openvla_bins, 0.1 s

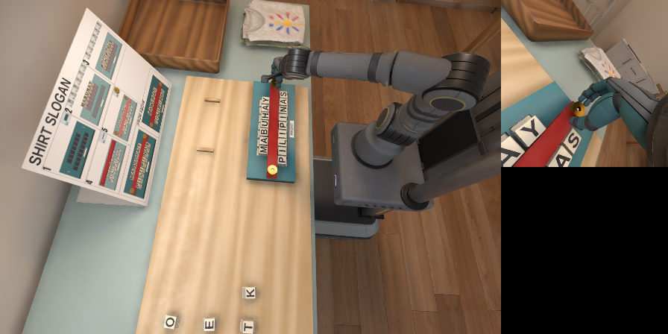R 83 -276 844, -7 37 92, -8 -93 37, 31, tips 12 17 105, 20 60 105, 5 61 105. Base. Camera 739, 7 -37 -93

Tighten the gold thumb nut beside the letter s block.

128 129 128 129 116 99 97 128 128 128 128 128 128 128 128 128 128 128 128
